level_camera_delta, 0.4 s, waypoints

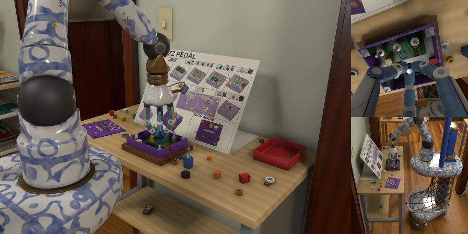R -47 366 901, 2 100 3, 1 3 -100, 8, tips 0 -11 146, 10 6 147, -11 6 146. Base. Camera 432, 0 34 94, 100 0 0

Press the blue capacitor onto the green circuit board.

R500518518501501501492t500510495i486492492m513493492 B500500500
